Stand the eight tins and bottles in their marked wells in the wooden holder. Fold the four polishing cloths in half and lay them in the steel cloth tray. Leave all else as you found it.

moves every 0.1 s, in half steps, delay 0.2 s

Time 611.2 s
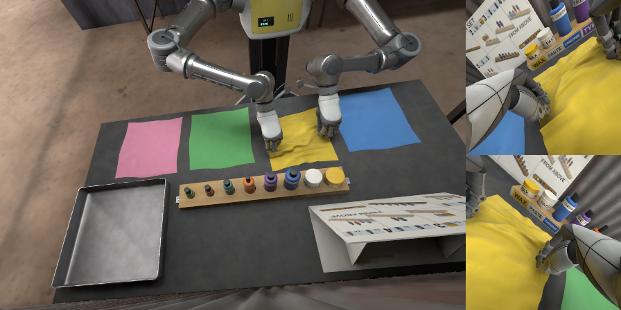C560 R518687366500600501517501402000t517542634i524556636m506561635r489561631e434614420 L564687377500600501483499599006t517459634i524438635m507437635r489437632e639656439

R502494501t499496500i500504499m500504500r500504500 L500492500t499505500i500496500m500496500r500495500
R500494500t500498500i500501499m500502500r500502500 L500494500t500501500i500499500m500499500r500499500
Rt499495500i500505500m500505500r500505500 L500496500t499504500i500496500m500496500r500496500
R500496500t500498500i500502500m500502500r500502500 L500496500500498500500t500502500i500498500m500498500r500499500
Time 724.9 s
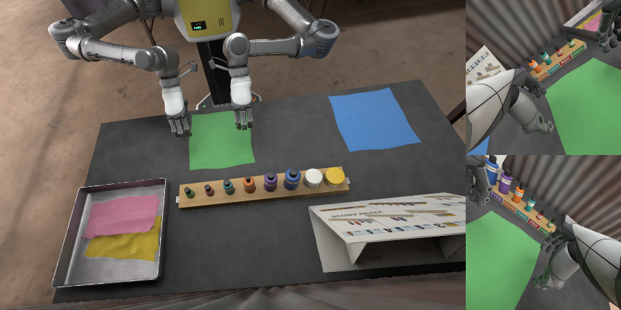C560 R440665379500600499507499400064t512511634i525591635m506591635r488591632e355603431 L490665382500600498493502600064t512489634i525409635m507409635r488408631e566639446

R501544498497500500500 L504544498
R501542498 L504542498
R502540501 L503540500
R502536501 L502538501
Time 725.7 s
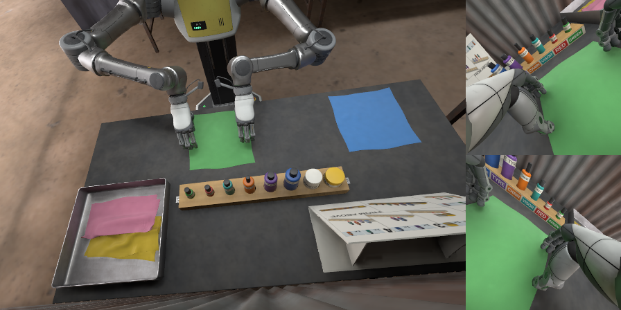C560 R441683377500600498507498400066t512510634i525592635m506592635r488592632e357613429 L491683380500600498493502600065t512490634i525408635m507408635r488407631e566650449

R499510502 L500512503e502502501
R499508502 L500506503
R500504503 L499504502
R500502503
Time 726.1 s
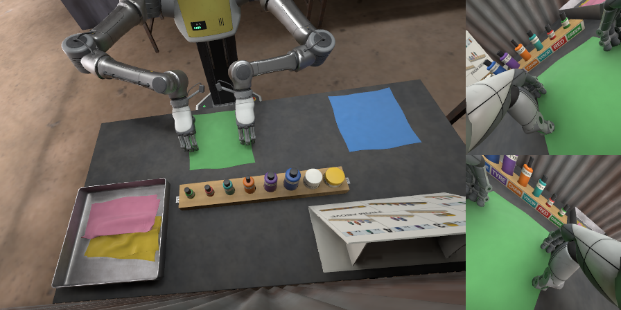C560 R441687377500600498507498400066t512510634i525592635m506592635r488592632e357615429 L491687380500600498493502600065t512490634i525408635m507408635r488407631e567651450

hold
hold
Rt501503500i500496500m500497500r500497500 Lt500497500i500504500m500503500r500504500
Rt501507500i500493500m500493500r500493500 Lt501494500i500507500m500507500r500507500
Rt502510500i500490500m500490500r500490500 Lt502490500i500510500m500510500r500510500
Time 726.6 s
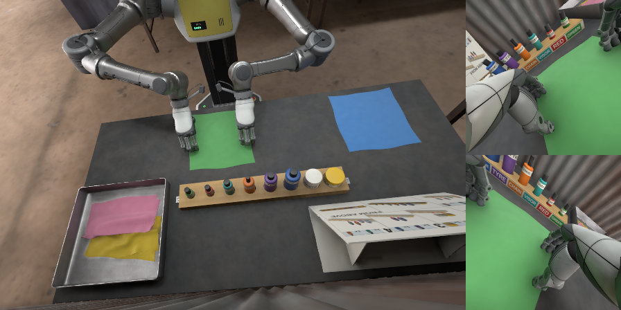C560 R441687377500600498507498400066t512510634i525592635m506592635r488592632e358615429 L491687380500600498493502600065t512490634i525409635m507408635r488407631e566651450

Rt502512500i500490500m500489500r500489500 Lt502489500i500511500m500511500r500510500
Rt501506500i500489500m500489500r500489500 Lt502489500i500511500m500511500r500511500
Rt500503500i500498500m500499500r500495500 Lt502489500i500505500m500505500r500505500
Rt501512498i500496499m500499499r500496500 Lt502489500i500504500m500505500r500505500
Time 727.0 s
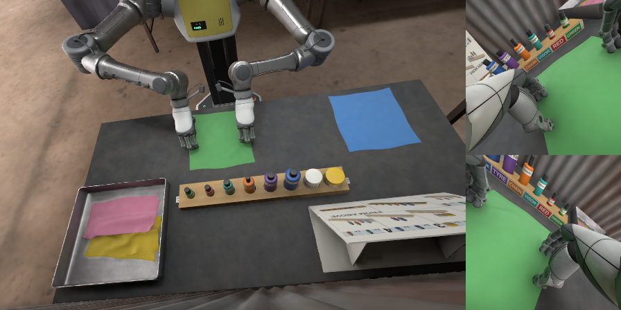C560 R441687378500600498507498400050t513514634i525580635m506580635r488580632e358615429 L491687381500600498493502600048t513485634i525421635m506420635r489419631e566651450

Rt500500499i500498500m500498500 Lt500495499i499503500m500501500r500505500
Rt500505500i500497500m500498500r500496500 Lt501488498i499507499m500504499r500508500
R500502500t500510499i500494499m500496500r500495500 Lt502481496i499511498m500506499r500507500
Rt501504500i500499500m500499500r500500499 L502502501t501481497i499510498m500506499
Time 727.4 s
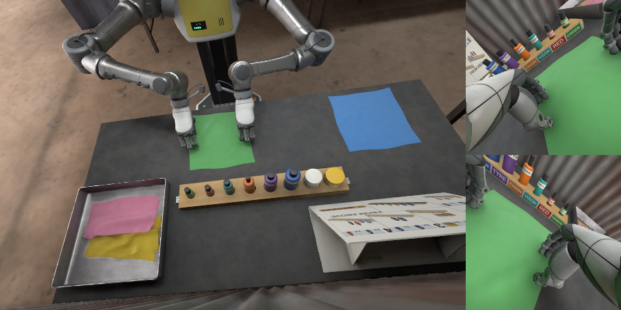C560 R441687378500600498507498400043t513517633i525575635m506576635r488575632e358615429 L491687381500600498493502600038t513481634i525427635m506426635r489427631e566651450

Rt500502500i500501500m500501500r500501500 Lt501486497i499508498m500506499r500504500
Rt501508500i500499500m500499500r500499500 Lt499496500i500504500m500504500r500505500
Rt500502500i500500501m500499500r500501500 Lt499502501i501501501r500505500
Rt501506500 Lt498504501i501499501r500504500
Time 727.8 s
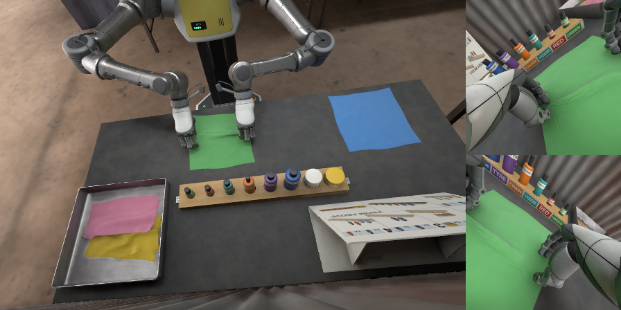C560 R441687378500600498507498400041t513518634i525574635m506575635r488573631e358615429 L491688380500600498493502600010t517462631i523439633m506433634r489434631e566652450

Rt501509499i500498500m500499500r500499500 Li500500501m500503501r500504500
Rt501504500i500500499r500501500 Lt499503501
Rt501507499i500496499r500498500 Lt499503501i500499500
Rt501513499i499494499m500498500r500496500 Li501500500r500502500
